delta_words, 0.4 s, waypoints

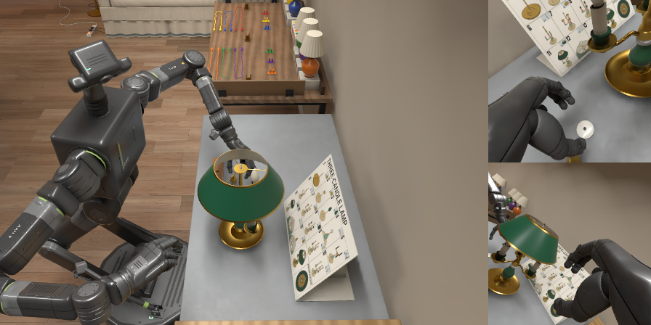R -194 857 555, 43 76 48, 51 -65 57, 49, tips 15 15 124, 24 79 125, 6 78 125, -10 40 66, -22 39 60. L -24 1094 1100, -12 95 -29, -93 0 37, 55, tips 14 -12 124, 24 -81 125, 6 -82 125, -10 -40 66, -21 -39 60. Base. Camera 1197, 0 69 73, 100 0 0

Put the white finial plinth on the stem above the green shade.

R right 0 tipaway 0t500500500i500500500m500500500r500500500l500500500 L down 46 close 1t500500500i500500500m500500500r500500500l500500500 B500500500
